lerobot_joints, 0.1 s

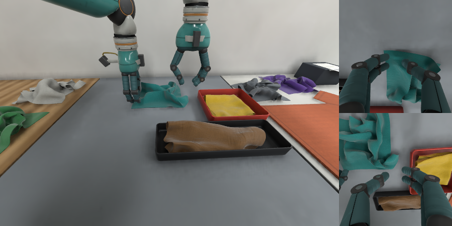R joints 88 27 -70 59 -97 87 -44, 565 -61 93, -1 0 -100, 5 -100 0, 27, tips 0 -23 145, 12 22 146, -12 22 146. L joints 87 34 -86 62 -88 74 46, 566 117 35, 0 0 -100, 100 1 0, 26, tips 0 22 145, 12 -21 147, -12 -21 147. Torso joints 481. Base. Head 0 38. Camera 194 0 248, 79 0 -62, 0 -100 0
{"right_j1.pos": 87.5, "right_j2.pos": 27.3, "right_j3.pos": -70.4, "right_j4.pos": 59.3, "right_j5.pos": -96.7, "right_j6.pos": 86.9, "right_j7.pos": -43.9, "right_grip.pos": 21, "right_thumb_x.pos": 0.0, "right_thumb_y.pos": -22.7, "right_thumb_z.pos": 145.4, "right_index_x.pos": 11.5, "right_index_y.pos": 21.5, "right_index_z.pos": 146.3, "right_middle_x.pos": -11.5, "right_middle_y.pos": 21.6, "right_middle_z.pos": 146.4, "left_j1.pos": 87.4, "left_j2.pos": 33.6, "left_j3.pos": -85.6, "left_j4.pos": 61.7, "left_j5.pos": -87.9, "left_j6.pos": 73.9, "left_j7.pos": 46.2, "left_grip.pos": 21, "left_thumb_x.pos": 0.0, "left_thumb_y.pos": 22.4, "left_thumb_z.pos": 145.2, "left_index_x.pos": 11.5, "left_index_y.pos": -21.2, "left_index_z.pos": 146.5, "left_middle_x.pos": -11.5, "left_middle_y.pos": -21.2, "left_middle_z.pos": 146.6, "t1.pos": 481.1, "forward.pos": 0.0, "left.pos": 0.0, "turn_left.pos": 0.0, "pan.pos": 0.1, "tilt.pos": 38.0}

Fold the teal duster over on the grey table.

{"right_j1.pos": 87.5, "right_j2.pos": 27.3, "right_j3.pos": -70.4, "right_j4.pos": 59.3, "right_j5.pos": -96.7, "right_j6.pos": 86.9, "right_j7.pos": -43.9, "right_grip.pos": 22, "right_thumb_x.pos": 0.0, "right_thumb_y.pos": -22.4, "right_thumb_z.pos": 145.5, "right_index_x.pos": 11.5, "right_index_y.pos": 21.9, "right_index_z.pos": 146.4, "right_middle_x.pos": -11.5, "right_middle_y.pos": 21.9, "right_middle_z.pos": 146.5, "left_j1.pos": 86.5, "left_j2.pos": 33.3, "left_j3.pos": -86.0, "left_j4.pos": 62.0, "left_j5.pos": -88.5, "left_j6.pos": 72.9, "left_j7.pos": 47.4, "left_grip.pos": 21, "left_thumb_x.pos": 0.0, "left_thumb_y.pos": 22.8, "left_thumb_z.pos": 145.0, "left_index_x.pos": 11.5, "left_index_y.pos": -21.8, "left_index_z.pos": 146.4, "left_middle_x.pos": -11.5, "left_middle_y.pos": -21.8, "left_middle_z.pos": 146.4, "t1.pos": 481.1, "forward.pos": -0.1, "left.pos": 0.1, "turn_left.pos": 0.0, "pan.pos": 0.0, "tilt.pos": 38.0}
